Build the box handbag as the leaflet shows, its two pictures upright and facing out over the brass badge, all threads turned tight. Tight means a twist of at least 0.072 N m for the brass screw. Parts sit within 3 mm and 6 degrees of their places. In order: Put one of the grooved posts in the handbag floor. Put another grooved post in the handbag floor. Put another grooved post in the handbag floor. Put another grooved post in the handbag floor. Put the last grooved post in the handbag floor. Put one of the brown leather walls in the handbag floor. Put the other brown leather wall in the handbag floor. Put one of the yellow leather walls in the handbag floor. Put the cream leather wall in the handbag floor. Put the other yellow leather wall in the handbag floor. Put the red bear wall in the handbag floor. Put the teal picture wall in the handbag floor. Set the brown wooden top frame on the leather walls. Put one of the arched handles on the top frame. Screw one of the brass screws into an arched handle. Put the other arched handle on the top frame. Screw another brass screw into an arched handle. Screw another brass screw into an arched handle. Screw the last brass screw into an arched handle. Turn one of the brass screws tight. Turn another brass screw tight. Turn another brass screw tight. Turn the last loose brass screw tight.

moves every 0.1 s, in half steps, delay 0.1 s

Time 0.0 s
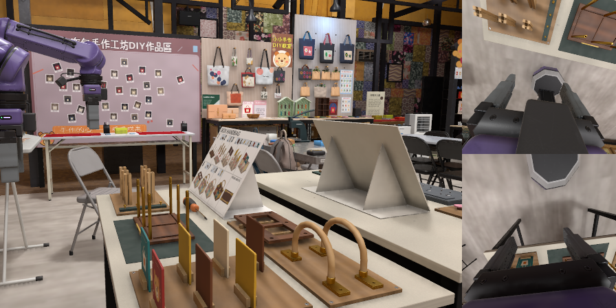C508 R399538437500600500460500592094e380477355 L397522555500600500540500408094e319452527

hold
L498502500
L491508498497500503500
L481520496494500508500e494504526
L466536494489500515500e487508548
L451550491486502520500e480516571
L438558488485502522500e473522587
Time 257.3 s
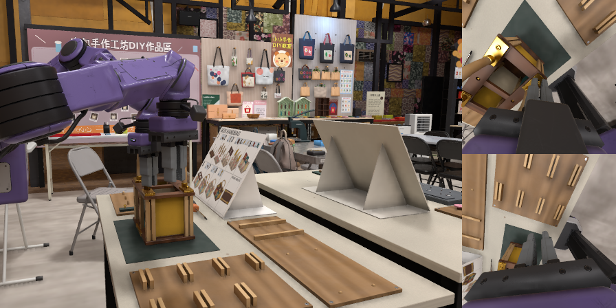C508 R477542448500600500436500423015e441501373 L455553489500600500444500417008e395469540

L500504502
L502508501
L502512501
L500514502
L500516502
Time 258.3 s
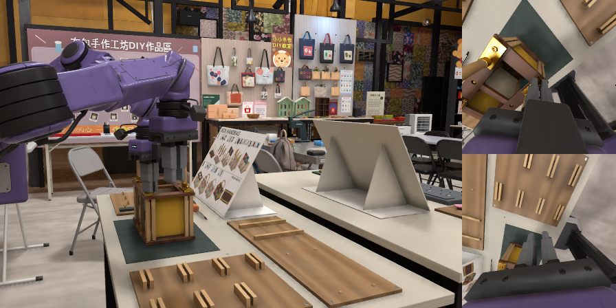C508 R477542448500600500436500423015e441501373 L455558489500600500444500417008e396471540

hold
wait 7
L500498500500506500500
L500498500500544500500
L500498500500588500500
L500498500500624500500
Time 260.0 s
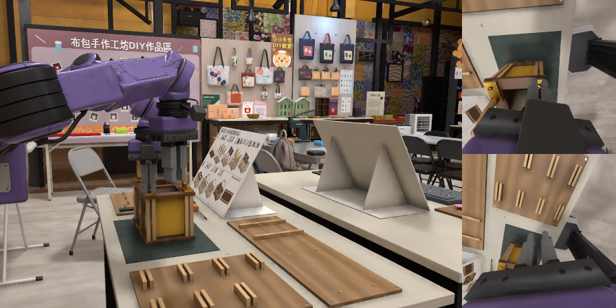C508 R477542448500600500436500423015e441501373 L455557489500600500400500506018e400480550

hold
hold
hold
hold
L499490502
L498476500e497496503
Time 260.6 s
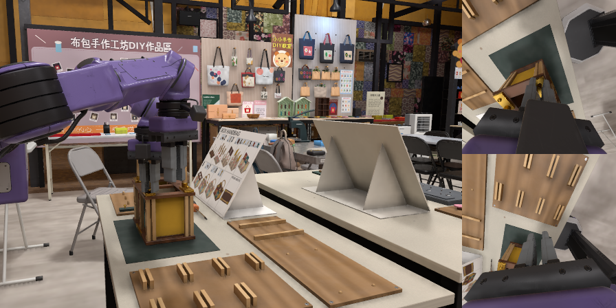C508 R477542448500600500436500423015e441501373 L455558489500600500402501522015e401481550

L498450500e492486502
L498426500e486476501
L498410507500498500500
L495408514500494500500
L493420520500492502500
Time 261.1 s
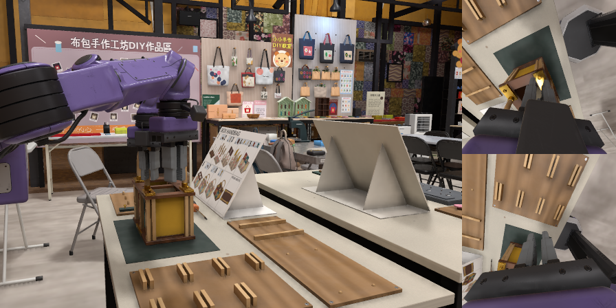C508 R477542448500600500436500423015e441501373 L455546490501600500402501521015e397476551

L491434523500490502500
L492446525500488502500
L492454527500488500500
L491462529500488500500
L487470532500488500503
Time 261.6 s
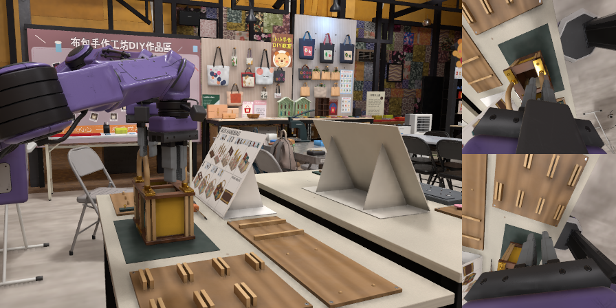C508 R477542448500600500436500423015e441501373 L453533494500600500401500514015e393470553

L487478538500484500500e480486527
L484482545500480500500e477486532
L483486549500478500500e474486537
L482490554500478502500e472486536
L479492557500474502500e468486539
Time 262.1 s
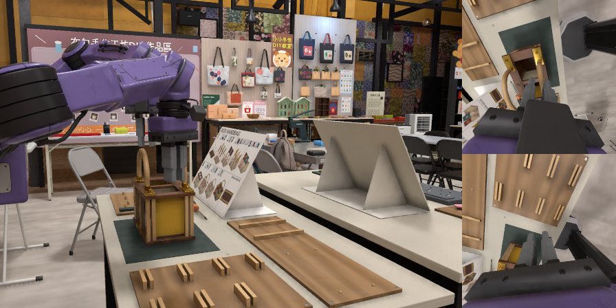C508 R477542448500600500436500423015e441501373 L450529502501600500400501502018e388467560

L478494563500470502500
L476498570500466500500
L475500574500466500503
L474502572500468500500
L476506570500470502500
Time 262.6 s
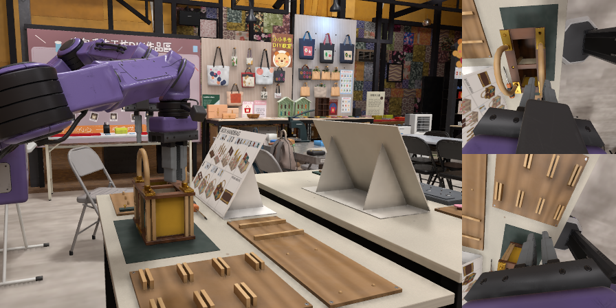C508 R477542448500600500436500423015e441501373 L446529515501600499402500481021e379464569

L476512572500468502500
L475520576500466502500e459502545
L474532578500464500500e458506547
L474542578500466500500e462510548
L476548572502468500500e467512541
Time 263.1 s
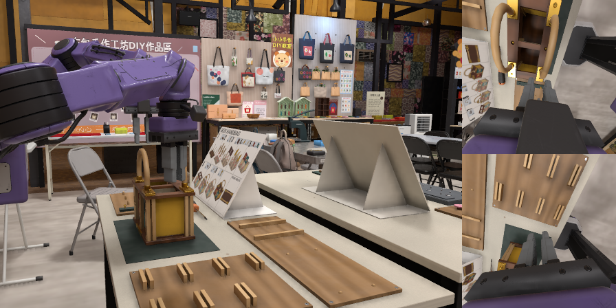C508 R477542448500600500436500423015e441501373 L441532530500600499409500459021e371464577

L478552563502472500500
L478566563500472502500
L477582567500470502500
L475600574500466500500
L472612579500464500500e482538543
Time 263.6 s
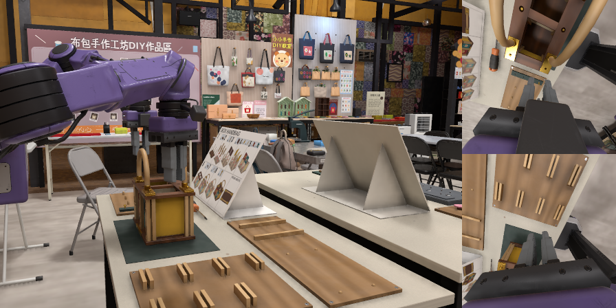C508 R477542448500600500436500423015e441501373 L437545543500600500419500441021e366468585

L472618579500464500500e484544545
L473620576500466500500e489546542
L476614570500470500500e496544534
L480604560500472500500e498538527
L483586549500476500500e501532520
